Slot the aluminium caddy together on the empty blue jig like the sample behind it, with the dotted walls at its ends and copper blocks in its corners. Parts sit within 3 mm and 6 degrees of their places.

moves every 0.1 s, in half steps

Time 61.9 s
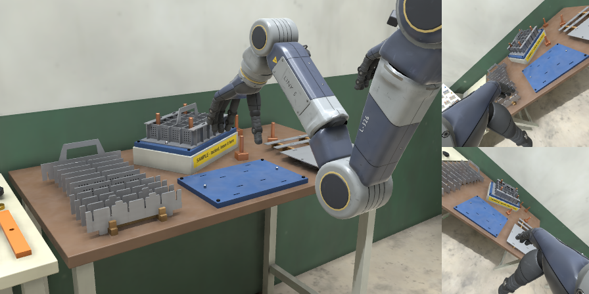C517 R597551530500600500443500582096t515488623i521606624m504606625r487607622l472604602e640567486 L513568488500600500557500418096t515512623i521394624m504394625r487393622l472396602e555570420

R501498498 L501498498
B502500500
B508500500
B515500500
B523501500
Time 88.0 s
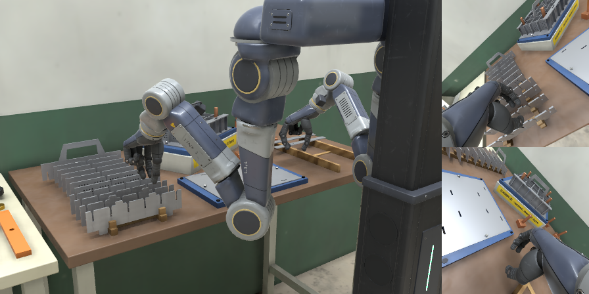C517 R561609600500600500408500540036t515521624i524571626m506573625r490540566l479539559e603607536 L460600508500600500557500418023t515472624i524435626m506432625r490460566l479461560e518607473

R512498514500466500500t500501500i500499500m500498500r499500500l500500501 L457520428t500499500i500502500m500501500
R510498513500466500500t500506499i500497499m500496499l501500500 L471526451t501491498i499506499m500502499r500500499l500500499
R510498513500464500500t500499500i500502500m500499500r500500501l500500501 L488528477t500498500i500502500m500502500r499500500l500501500
R509498515500464500500 L499520493t501492498i500503499m500506499r500500498l500500499
R511498515500464500500t500498501 Lt500503501i501497501m500501501r500500501l500500501
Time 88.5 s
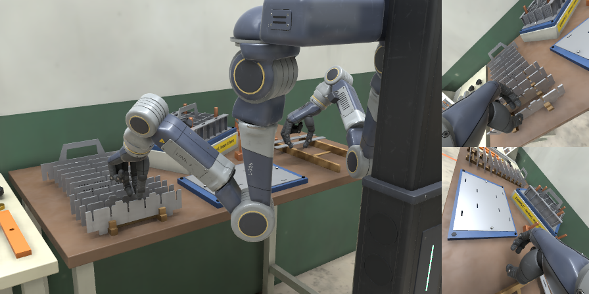C517 R563609604500600500400500507030t515524624i523570625m506570625r490540566l479539560e601604547 L453606497500600500556500417015t515468624i523439625m506436625r490460566l479461559e519607471

R512498514500464500500 Li500497500
R510498513500466500500e509486541 Lm500498500r500500501
R507498514500466500500e533484544 Li500499500
R509498515500464500500e549480549
R512498514500464500500e552478548
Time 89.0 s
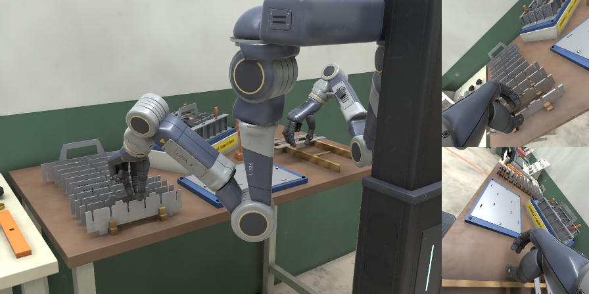C517 R565609608500600500404500474032t515523625i523570625m506570625r490540566l478539560e607600559 L453606497500600500557500418019t515470624i524436625m506436625r490460566l478461560e519607471

R512498514500466500500e546474545
R510498513500466500500e542472544
R508498512500468500500e537470542
R507500509500476500500e526476531
R506500507500484500500e516482520
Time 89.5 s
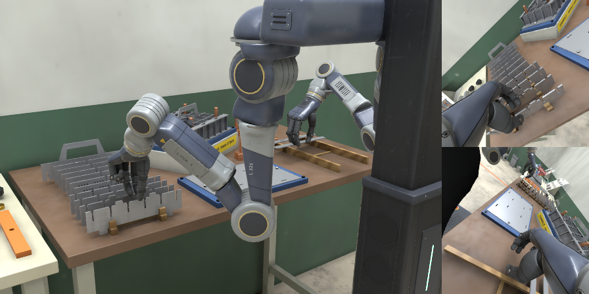C517 R568609612501600500416500446032t515523625i523570625m506570625r490540567l478539560e617593570 L453606497500600500557500418019t515470625i524436625m506436625r490460566l478461560e519607471

R504498502
hold
hold
R501500498
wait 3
L501512498t500494500i500505500m500504500
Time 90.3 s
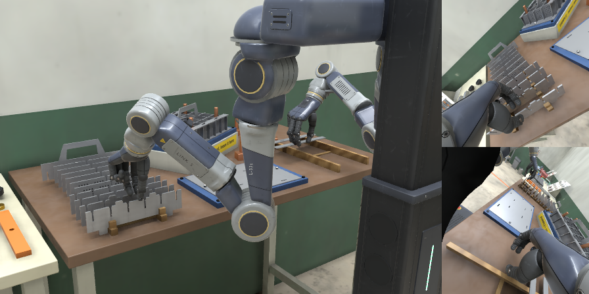C517 R568609612500600500417500444032t515523625i523570625m506570625r490540567l478539560e618592571 L453606497500600500557500418019t515470625i524436625m506436625r490460566l478461560e519607471

L498524499
L498530499i500506500
L499528497502498501500t500495500i500506500m500504501
L499516497t500495500i500506500m500504501
L501504498i500506500m500505500
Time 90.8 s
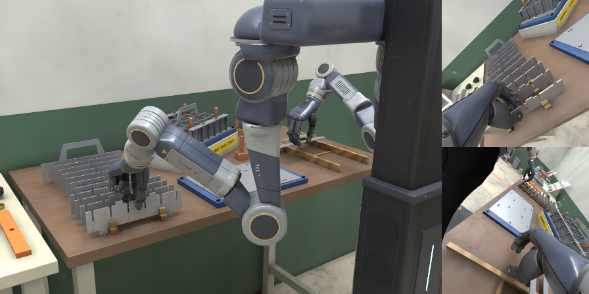C517 R568609612500600500417500444032t515523625i523570625m506570625r490540567l478539560e618592571 L452613497500600500557500418004t515462625i524444626m506442626r490460566l478461560e525607467

Lt500495500i500505500m500506500
Lt500500499i500501499m500506499
Lt501490497i498506498m500503498l500500499
Lt503474489i496513494m500509494r500500497l501500497
Lt505461479i495519491m499514490
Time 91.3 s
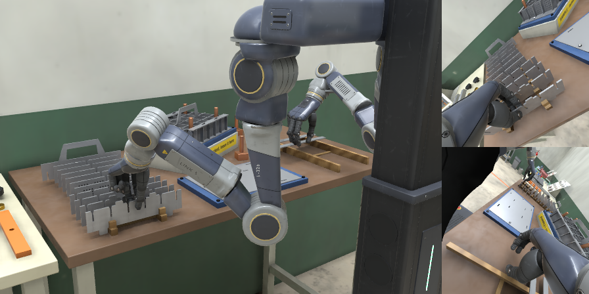C517 R568609612500600500417500444032t515523625i523570625m506570625r490540567l478539560e618592571 L453613497500600500557500418000t515460624i524447626m506446625r490460566l479461559e525607467

Lt506460476i495521489m498517489r500500497
Li495522489m498518489r500500497l501500497
Lr500500497
Lt506462477l502503502
Ll502502503
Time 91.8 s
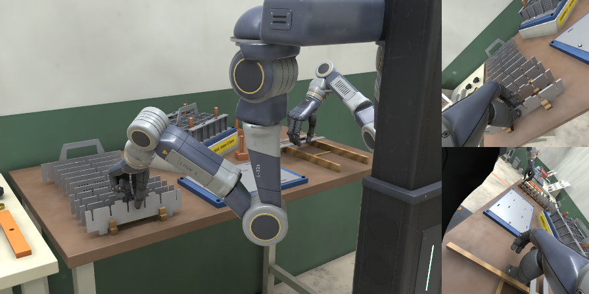C517 R568609612500600500417500444032t515523625i523570625m506570625r490540567l478539560e618592571 L453613497500600500557500418000t515458624i523447626m506446625r490460561l480461555e525607467

Ll502502503
Ll502502504
hold
Ll502502504
hold
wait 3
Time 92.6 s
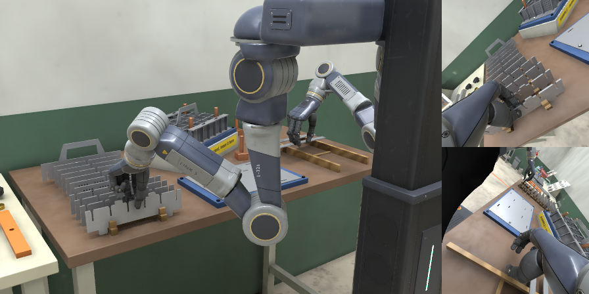C517 R568609612500600500417500444032t515523625i523570625m506570625r490540567l478539560e618592571 L453613497500600500557500418000t515458624i523447626m506446625r491460561l482466562e525607467

L503482499
L507464503
L531456519498500499500
L558458537
L580472553499502497500
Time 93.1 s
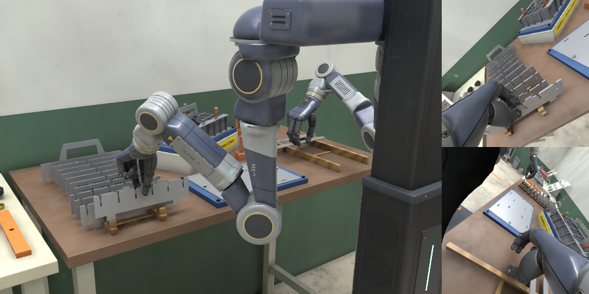C517 R568609612501600500417500444032t515523625i523570625m506570625r490540567l478539560e618592571 L459604502500600500557500418000t515458624i523447626m506446625r491460561l482466562e523608468

L588490559
L590498560498500499500
L588498559498500499500
L587498561499500497500
L589500561499500497500
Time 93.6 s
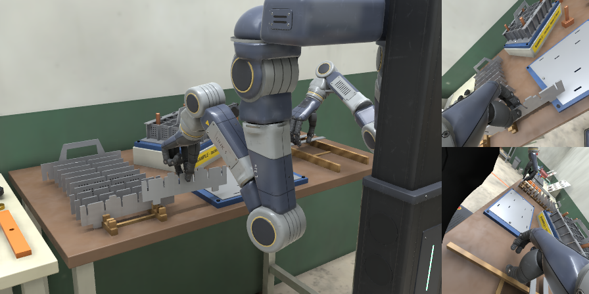C517 R568609612500600500417500444032t515523625i523570625m506570625r490540567l478539560e618592571 L483603518501600497557497418000t515458624i523447626m506446625r491460561l482466562e529607457

L589500561499502497500
L588498559499502497500
L588498559499500497500
L589498561499500497500
L589500561499500497500
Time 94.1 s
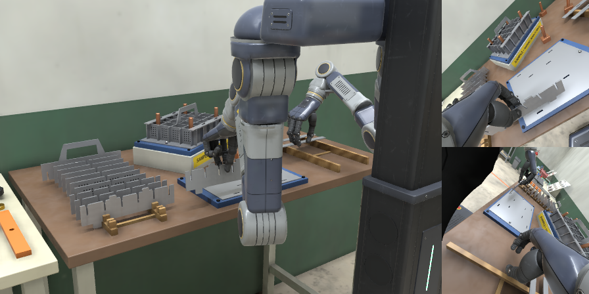C517 R568609612500600500417500444032t515523625i523570625m506570625r490540567l478539560e618592571 L507603535503600496556495417000t515458624i523447626m506446625r491460561l482466562e522607463

L588500559499500497500
L585502555499500497500
L576508551499500497500
L551516534
L522522514
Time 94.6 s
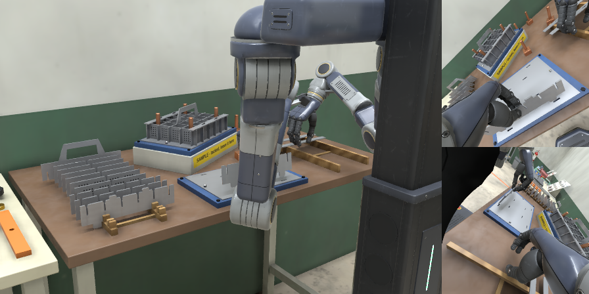C517 R568609612500600500417500444032t515523625i523570625m506570625r490540567l478539560e618592571 L528605550504600494556493418000t515458624i523447626m506446625r491460561l482466562e520606479

L506518500
L502510496
hold
hold
hold
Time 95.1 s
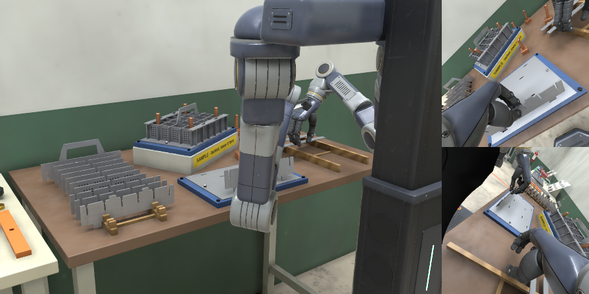C517 R568609612500600500417500444032t515523625i523570625m506570625r490540567l478539560e618592571 L529608550505600494556493418000t515458624i523447626m506446625r491460561l482466562e520607477

hold
hold
L499498497
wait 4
L497498497
hold
hold
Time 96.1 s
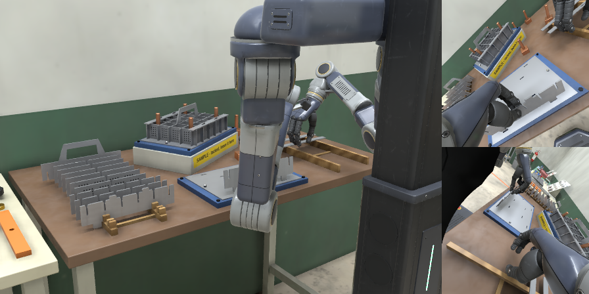C517 R568609612500600500417500444032t515523625i523570625m506570625r490540567l478539560e618592571 L529608550505600494556493418000t515458624i523447626m506446625r491460561l482466562e520607477

hold
L500500496501500498500
L499502493500498496500
L499504493
L500504496
L497502501
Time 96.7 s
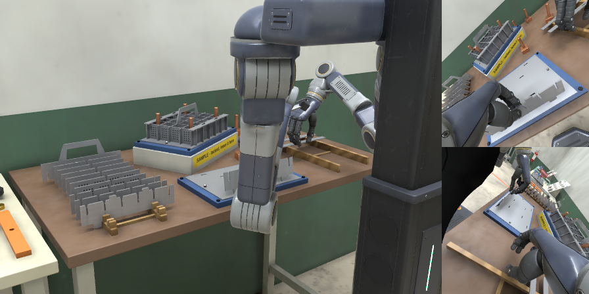C517 R568609612500600500417500444032t515523625i523570625m506570625r490540567l478539560e618592571 L529609550507600494557492418000t515458624i523447626m506446625r491460561l482466562e520607475

L497500503
L496500505
L497500503502500501500
L502502494508500506500
L506504485515500511500
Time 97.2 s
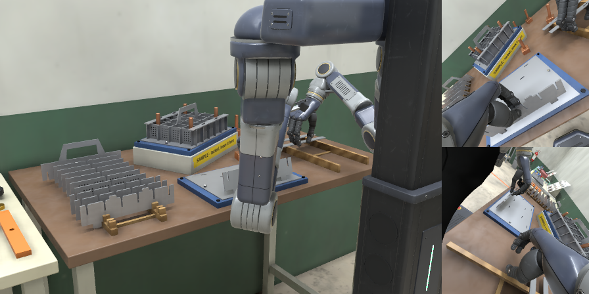C517 R568609612500600500417500444032t515523625i523570625m506570625r490540567l478539560e618592571 L528610551505600496557494418000t515458624i523447626m506446625r491460561l482466562e520607474

L510510482517500511500
L510514482516498509500
L507510488510500506500
L503506493
hold
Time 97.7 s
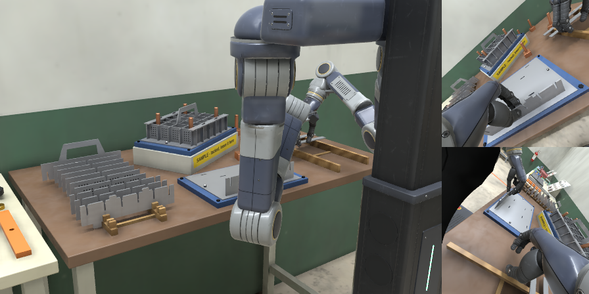C517 R568609612500600500417500444032t515523625i523570625m506570625r490540567l478539560e618592571 L530612548498600508557508418000t515458624i523447626m506446625r491460561l482466562e520607463

L502500496500500500500
hold
hold
L499500497
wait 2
L499502497t503479491i498512495m499510495l499500500
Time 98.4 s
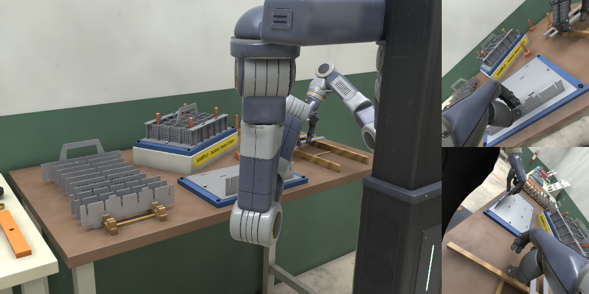C517 R568609612500600500417500444032t515523625i523570625m506570625r490540567l478539560e618592571 L530612548497600508557508418000t515458624i523447626m506446625r491460561l482466562e520607463

Lt500499500i500501500m500501500l500499500
Lt500501500i500498500m500499500l501500500
L502498496t500502500i499497500m500497500l501500500
L501484498t500503499i499496499m500496499
L497466497t500508499i499492499m500492499r500500501l500499500
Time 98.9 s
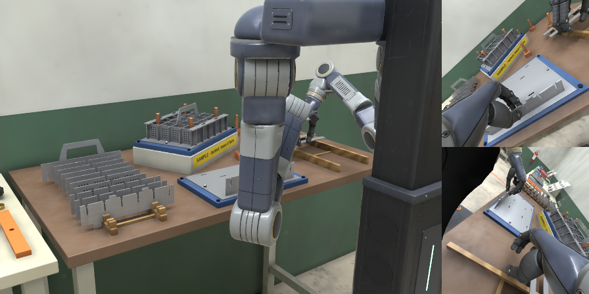C517 R568609612500600500417500444032t515523625i523570625m506570625r490540567l478539560e618592571 L530611548498600507557508418003t515461624i523444626m506443625r490460561l481466562e520608464

L487444490t500510500i500492500m500491500r500500502l499497499
L472430484t500508501m500495501l500498500
L445448470498500499500i501498500r500500502l499497498
L423478457t500501500r500500502l499497499
L411496449498500499500r500500502
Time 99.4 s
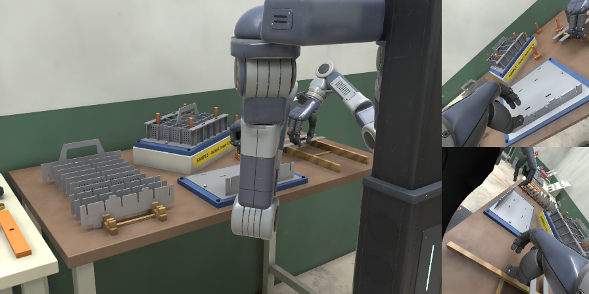C517 R568609613500600500417500444032t515523625i523570625m506570625r490540567l478539560e618592571 L519599542498600507557507418019t515471625i524436626m506436625r490460563l479463560e520608467

L407500448498500499500r500500502
L408502450
L408502450497500501500r500500502l500500499
L408502450496500500500
L410502451
